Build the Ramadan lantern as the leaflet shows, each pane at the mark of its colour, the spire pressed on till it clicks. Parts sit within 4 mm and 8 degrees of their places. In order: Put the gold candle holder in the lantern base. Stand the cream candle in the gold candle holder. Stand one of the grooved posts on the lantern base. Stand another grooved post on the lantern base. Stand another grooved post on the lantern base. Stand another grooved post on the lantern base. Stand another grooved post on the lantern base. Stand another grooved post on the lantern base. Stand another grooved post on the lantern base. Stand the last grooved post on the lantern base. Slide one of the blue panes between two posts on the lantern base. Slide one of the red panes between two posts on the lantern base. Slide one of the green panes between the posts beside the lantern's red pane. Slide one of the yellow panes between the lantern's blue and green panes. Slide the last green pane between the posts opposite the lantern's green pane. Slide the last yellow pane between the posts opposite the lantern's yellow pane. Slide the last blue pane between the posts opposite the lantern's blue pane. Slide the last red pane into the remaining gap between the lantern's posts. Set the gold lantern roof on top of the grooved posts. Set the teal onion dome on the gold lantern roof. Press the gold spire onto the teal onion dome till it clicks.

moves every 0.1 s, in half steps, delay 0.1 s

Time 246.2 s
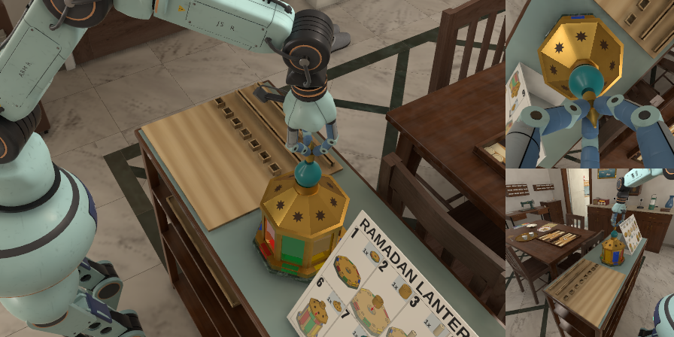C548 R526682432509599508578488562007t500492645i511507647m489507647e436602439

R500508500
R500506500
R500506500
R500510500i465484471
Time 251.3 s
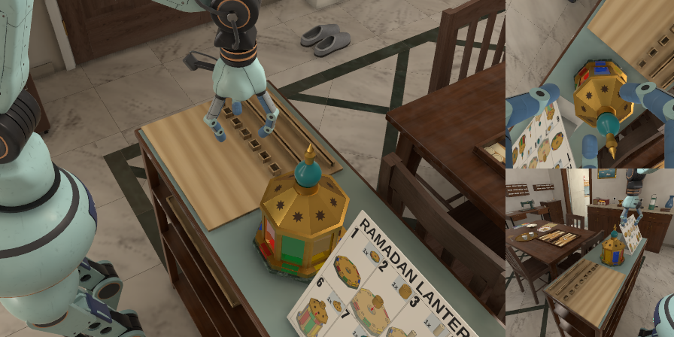C548 R494669434500600500578500562070t500457646i537521647m463521647e409588445

hold
hold
hold
hold
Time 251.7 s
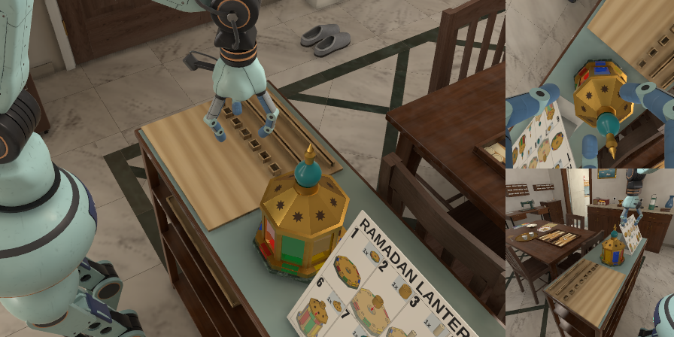C548 R494669434500600500578500562070t500457646i537521647m463521647e409588445

done
